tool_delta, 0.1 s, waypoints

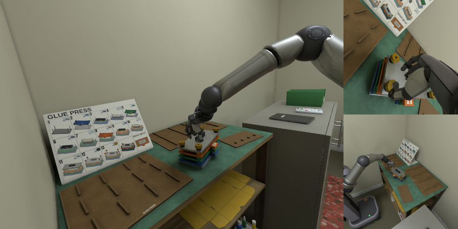R 63 251 564, 0 100 -1, -48 1 87, 20, tips 13 17 91, 14 61 92, 6 37 62, -9 34 55. Base. Camera 366, -2 24 97, 100 10 0

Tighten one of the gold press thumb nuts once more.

R519541497500500459501t500500500i500500500m500500499r500500499 B500500500
